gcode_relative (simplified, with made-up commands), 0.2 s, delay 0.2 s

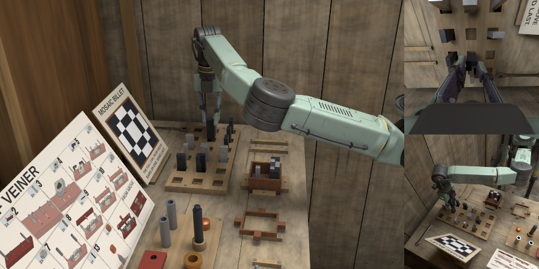R 746 -253 102, 0 0 -100, 100 -3 0, 24. Base. Camera 541 889 675, 18 -86 -48, -98 -18 -4

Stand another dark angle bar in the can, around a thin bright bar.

G91 G1 X-9.9 Y13.9 Z17.5 A0.4 B0.2 C-7.5 S0.0
